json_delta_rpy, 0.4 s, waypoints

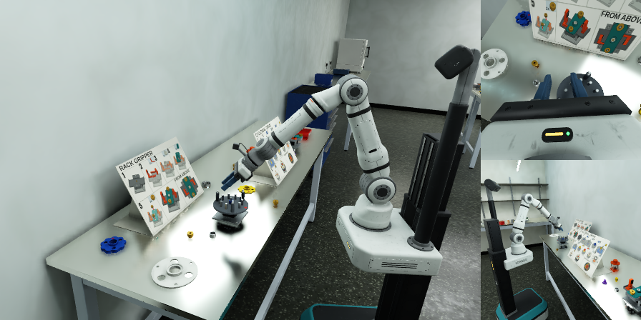R 660 -4 173, 69 2 -72, 3 -100 0, 38. Base. Camera 589 1224 763, 1 -93 -36, -100 -3 4

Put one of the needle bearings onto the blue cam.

{"arm": {"position": {"x": -15.4, "y": 46.5, "z": -2.3}, "rotation": {"roll": 1.4, "pitch": 2.0, "yaw": -14.8}, "grip": 0.40}}
